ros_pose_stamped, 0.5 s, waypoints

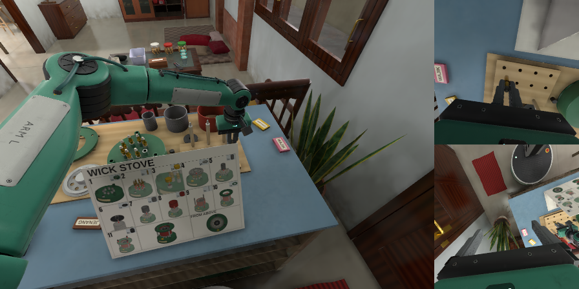R 390 -428 543, 0 0 -100, 0 100 0, 110. L 635 -56 150, 2 0 -100, -19 98 0, 11. Base. Head 0 47. Camera 135 -3 679, 68 0 -73, 0 -100 0
right_pose: {position: {x: 0.3896, y: -0.4278, z: 0.5434}, orientation: {x: 0.000, y: -1.000, z: -0.001, w: 0.001}}
right_gripper: {position: 0.1100}
left_pose: {position: {x: 0.6352, y: -0.0562, z: 0.1496}, orientation: {x: -0.093, y: 0.996, z: 0.000, w: 0.008}}
left_gripper: {position: 0.0105}
base: {forward: 0.0000, left: 0.0000, turn_left: 0.000}
head: {pan: 0.000, tilt: 0.819}

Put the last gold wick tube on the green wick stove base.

right_pose: {position: {x: 0.3896, y: -0.4271, z: 0.5429}, orientation: {x: 0.000, y: -1.000, z: 0.000, w: 0.001}}
left_pose: {position: {x: 0.6392, y: 0.0435, z: 0.1989}, orientation: {x: -0.094, y: 0.996, z: 0.000, w: 0.005}}
left_gripper: {position: 0.0000}
head: {pan: -0.002, tilt: 0.818}
